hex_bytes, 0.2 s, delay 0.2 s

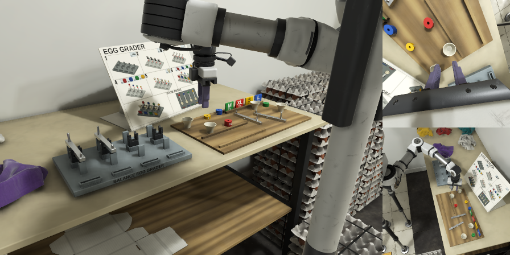R 42 312 945, 0 100 0, 28 0 -96, 29. Base. Camera 423, 0 39 92, 100 -1 0

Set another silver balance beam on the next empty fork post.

9BA64E80B800814B6EBC3800800800
